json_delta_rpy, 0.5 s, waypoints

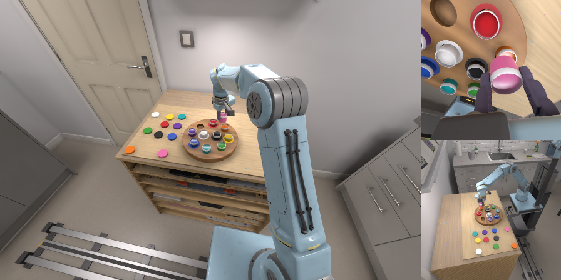R 598 258 127, 0 -1 -100, 74 -67 1, 38. Base. Camera 18 199 583, 67 12 -73, 18 -98 0

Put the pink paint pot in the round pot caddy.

{"arm": {"position": {"x": -1.3, "y": 106.3, "z": -19.6}, "rotation": {"roll": 0.3, "pitch": 0.1, "yaw": 1.5}, "grip": 0.39}}
